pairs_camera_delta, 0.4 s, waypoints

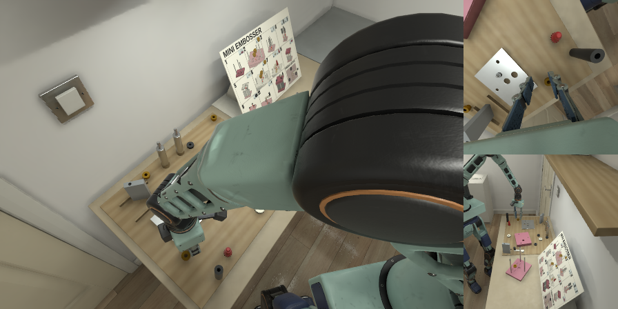R -108 231 649, -3 55 83, 45 75 -48, 40. Base. Camera 743, 4 -56 -83

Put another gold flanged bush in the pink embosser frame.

position x=-18 y=+22 z=-4 rotation rx=-0.2 ry=-0.4 rz=+0.2 grip=-1 | base forward=+1 left=-1 turn_left=+0.0
